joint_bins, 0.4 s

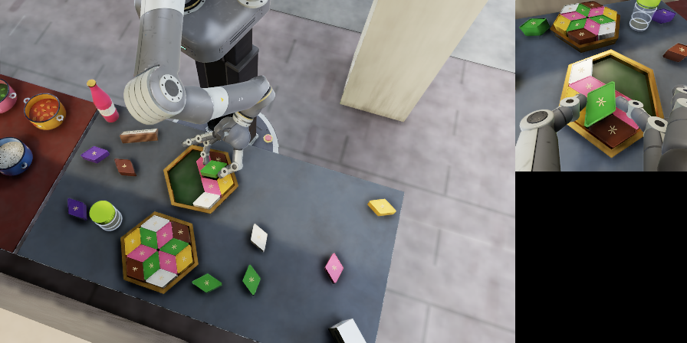R joints -33 88 38 130 94 -120 131, 282 269 882, 71 -6 -70, -9 -100 0, 45, tips 0 -35 176, 30 116 165, 0 33 178, -30 116 164. Torso joints 970. Camera 628 681 2034, -33 -23 -92, -60 80 2

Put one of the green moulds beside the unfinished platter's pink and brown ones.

126 131 126 123 127 130 130 50 128 128 128 128 128 128 128 128 128 128 128 128 128
